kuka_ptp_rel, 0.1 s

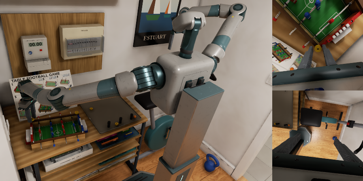R joints -15 130 22 117 127 -75 35, 461 -386 1377, 0 0 -100, 0 -100 0, 128. L joints 49 52 -47 45 68 -79 31, 614 670 924, 0 -1 -100, -71 70 -1, 35. Torso joints 917. Base. Camera -569 806 1903, 65 -54 -53, -57 -81 14

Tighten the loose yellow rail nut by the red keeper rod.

L: PTP_REL {A1 0.05, A2 0.03, A3 -0.10, A4 -0.12, A5 0.23, A6 0.05, A7 11.54}
